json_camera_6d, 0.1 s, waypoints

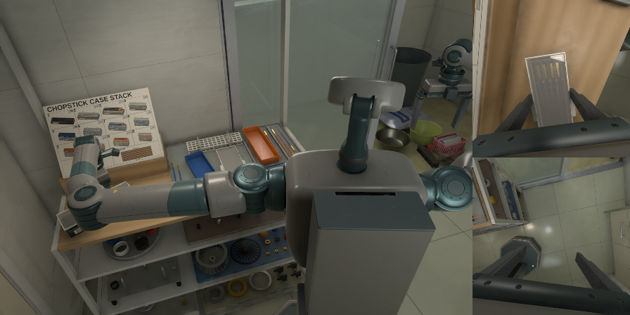R 694 -114 1163, 7 79 61, 99 0 -11, 128. L -511 159 1309, 2 77 64, 64 48 -60, 94. Base. Camera 951, -7 -79 -61
{"right": {"position": [0.694, -0.114, 1.163], "rotation": [0.084, -0.616, 0.784, 0.994, -0.004, -0.109], "gripper": 0.128}, "left": {"position": [-0.511, 0.159, 1.309], "rotation": [0.768, -0.418, 0.486, 0.641, 0.481, -0.599], "gripper": 0.094}, "base": [0.000, 0.000, 0.000]}

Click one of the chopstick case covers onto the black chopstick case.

{"right": {"position": [0.695, -0.114, 1.164], "rotation": [0.084, -0.616, 0.783, 0.994, -0.003, -0.109], "gripper": 0.128}, "left": {"position": [-0.507, 0.162, 1.311], "rotation": [0.764, -0.428, 0.483, 0.644, 0.457, -0.614], "gripper": 0.084}, "base": [0.000, -0.001, -0.001]}
